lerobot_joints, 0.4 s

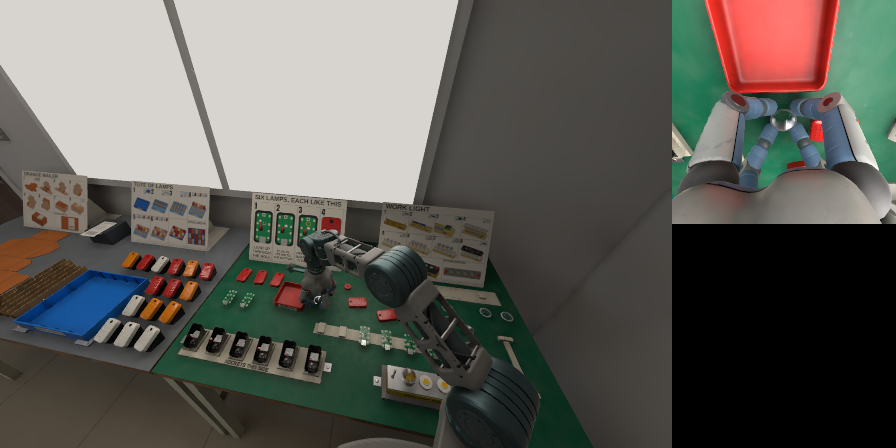R joints 25 -75 51 64 0 65 102, 528 318 18, 0 0 -100, 63 -78 0, 31, tips 0 -26 157, 25 0 158, 0 24 158, -25 0 157. Torso joints 522. Base. Camera 27 177 712, 81 13 -57, 15 -99 0
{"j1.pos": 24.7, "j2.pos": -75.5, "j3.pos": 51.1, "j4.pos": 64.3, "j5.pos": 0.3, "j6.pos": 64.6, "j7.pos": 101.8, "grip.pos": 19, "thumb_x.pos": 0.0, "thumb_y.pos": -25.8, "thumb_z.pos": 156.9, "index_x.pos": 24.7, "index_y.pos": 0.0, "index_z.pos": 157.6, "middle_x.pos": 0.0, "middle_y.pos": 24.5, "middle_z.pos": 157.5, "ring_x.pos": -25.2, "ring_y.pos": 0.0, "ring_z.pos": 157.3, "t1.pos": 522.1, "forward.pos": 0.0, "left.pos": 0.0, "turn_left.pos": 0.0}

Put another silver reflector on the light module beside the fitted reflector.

{"j1.pos": 24.4, "j2.pos": -75.1, "j3.pos": 49.6, "j4.pos": 64.2, "j5.pos": 0.3, "j6.pos": 66.3, "j7.pos": 101.7, "grip.pos": 10, "thumb_x.pos": 0.0, "thumb_y.pos": -23.0, "thumb_z.pos": 155.8, "index_x.pos": 17.5, "index_y.pos": 0.0, "index_z.pos": 154.5, "middle_x.pos": 0.0, "middle_y.pos": 17.4, "middle_z.pos": 154.5, "ring_x.pos": -18.1, "ring_y.pos": 0.0, "ring_z.pos": 154.2, "t1.pos": 522.2, "forward.pos": 0.0, "left.pos": 0.0, "turn_left.pos": 0.0}
